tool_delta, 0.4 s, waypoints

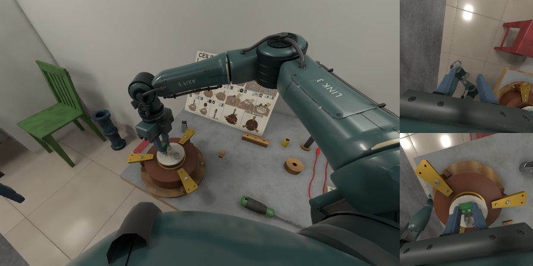R -125 394 328, 4 100 -3, 45 1 89, 25. L -408 329 101, 0 100 0, 44 0 90, 46. Base. Head -18 46. Camera 511, 0 72 70, 100 0 0

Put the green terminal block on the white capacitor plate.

R500500520500500500475 L500500500 B500500500
